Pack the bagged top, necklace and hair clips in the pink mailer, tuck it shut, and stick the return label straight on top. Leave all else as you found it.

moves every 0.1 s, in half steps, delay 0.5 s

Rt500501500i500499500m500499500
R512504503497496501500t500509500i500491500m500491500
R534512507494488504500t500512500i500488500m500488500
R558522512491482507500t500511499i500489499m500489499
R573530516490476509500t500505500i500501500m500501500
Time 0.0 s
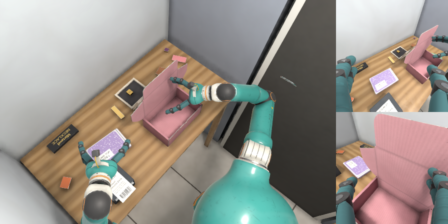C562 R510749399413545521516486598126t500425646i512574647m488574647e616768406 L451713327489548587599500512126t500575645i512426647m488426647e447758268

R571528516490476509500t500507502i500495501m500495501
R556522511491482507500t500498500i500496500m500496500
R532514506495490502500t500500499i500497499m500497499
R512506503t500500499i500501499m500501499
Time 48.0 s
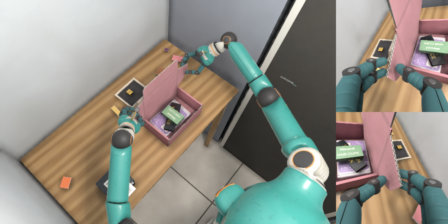C562 R527764443427567485452466581017t500483645i512517647m488517646e607739389 L469759379508564576587532464014t500515644i512484646m488484646e468744264

Ri500495500m500495500 Lt500495500i500506500m500505500
Rt500505500i500495500m500495500 Lt500495500i500506500m500505500
Rt500504500i500495500m500495500 Lt500495500i500506500m500505500
Rt500504500i500495500m500494500 Lt500495500i500506500m500505500
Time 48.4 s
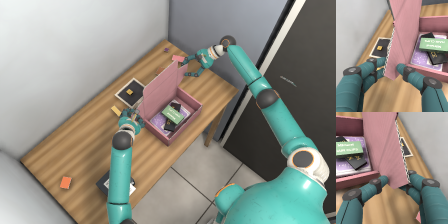C562 R527766443427567485452466581015t500483645i512515647m488515647e607740389 L468761379508564576587532464017t500517645i512483647m488484647e468745264

Rt500504500i500495500m500494500 Lt500495500i500506500m500506500
R500500500500502500500t500501500i500499500m500499499 L500500500501498498500t500499500i500502499m500503500
R504502495497510501500t500506497i500495497m500495497 L505500498500490496500t500494497i500506497m500505498
R508502490493520501500t500512494i500491495m500491495 L511500494498482495500t500488494i500510495m500509495
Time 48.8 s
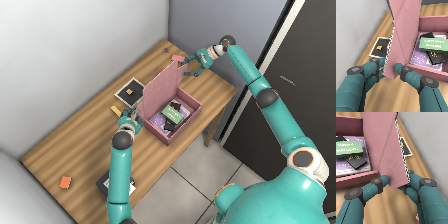C562 R527766443427567485452466581005t500488645i512510647m488510647e607740389 L468761379508564576587532464005t500511645i512490647m488489647e468746264

R510500485490528503500t500515492i500488494m500487494 L519500490497474492500t500484491i500513493m500512493
R512500481490532504500i500489495 L522498489496468488500t500485492i500512494m500512494e504506501
R513498479489534506500m500487494 L523498490496466488500t500485492i500512494m500513494e506506507
R511498478488536508500 L526496493498464488500i500512495e512508513
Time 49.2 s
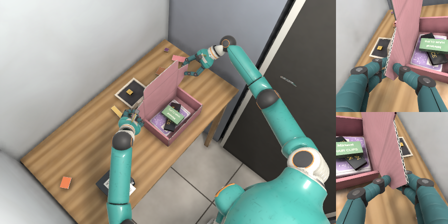C562 R527766443427567487455467583001t500490645i512508647m488508647e609742388 L469761379506564576589531467001t500510646i512492647m488491648e469746264

R507500477488536508500m500486494 L527498496498464488500t500486493m500514494
R503500475487534510500 L528498500500464489500
R502502473489534511500 L529500503501464487500
R500500472488534513500 L531500504503464488500
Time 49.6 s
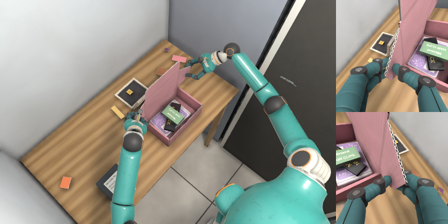C562 R530766440424565500477472593000t500492644i512506646m488508647e621751385 L473761376494566574596523487000t500508645i512494646m488491647e469748264

R498500471490534515500 L530498506504464491500
R496500473491534516500 L529498507504464491500
R493502474491534516500 L527498509506464491500
R491502473493534517500 L526498510507464492500
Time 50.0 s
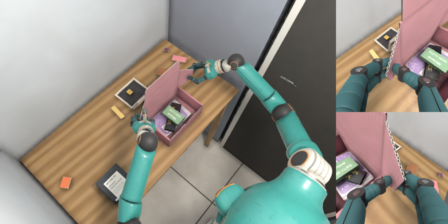C562 R532767436423561517505479598000t500492644i512507646m488508647e630758381 L477761375480568570598515514000t500508644i512494646m488492646e474750269

R488502471494532519500 L525500512507464492500e535500537
R486502471494532519500 L526500515507466492500
R483502472496532520500 L526500517509466493500
R481502473498530521500 L522498520510466496500
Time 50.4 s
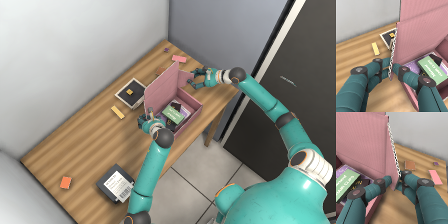C562 R532767431423554533532488594000t500492644i512507646m488507646e634766374 L483761376465568565591508541000t500508645i512494646m488493646e481753276

R476502473502524516500 L523500524506474500500
R474502474507518509500t500513494i500488494m500489495 L524500527500482504500
R481502484507508505500 L519500518498490506500t500484492m500510496
Rm500491497 L510500508
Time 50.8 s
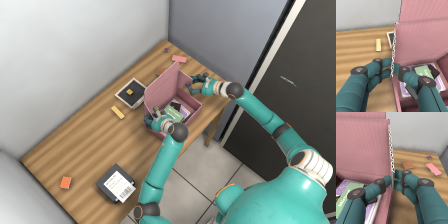C562 R530767425427545550555497583000t500492644i512507646m488506646e630777365 L487761379453566558577500564000t500508645i512494646m488493646e489753284

R495500496 Lm500508497
hold
hold
R502508494507500505500m500493497 L512508496506504507500
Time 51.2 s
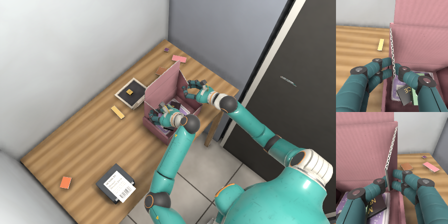C562 R526767421431538562567500574000t500491645i512508647m488505645e623785357 L491761383443564551566500575000t500509645i512492647m488495645e497751291

R508516490511498511500 L522518489511502511500
R512524486515498517500 L524524484514502514500e516550476
R513524484518498520500 L524526482515502517500e524560471
R513530484519498518500 L524530482514502519500e526562467
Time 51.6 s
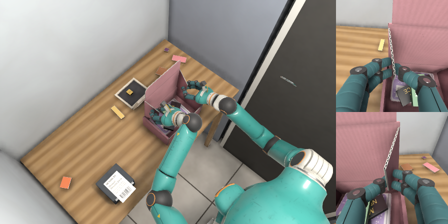C562 R526767421431538562567500574000t500491645i512508647m488505645e623785356 L491761383442564551566500575000t500509645i512492647m488495645e497750291

R510530485519498518500 L524532484514502519500e526556467
R505528487516498515500 L519530486513502516500e523548470
R502524490511500511500 L514526491512502513500e517536474
R500516494506500507500 L510518496505502509500
